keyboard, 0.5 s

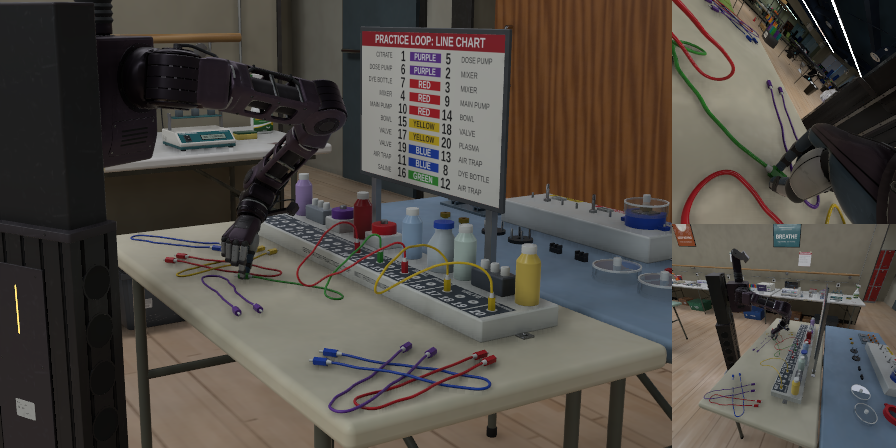R -189 512 1786, -7 99 -9, -31 -10 -95, 1, tips 12 28 104, 14 48 106, 5 37 61, -8 34 54, -18 33 49. Base. Camera 526, 0 22 97, 100 0 0

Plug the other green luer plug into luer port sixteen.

> x1 thumb 1 6 -3 index 2 -6 -4 middle 0 0 -3 ring 0 0 -2 little 1 0 -2
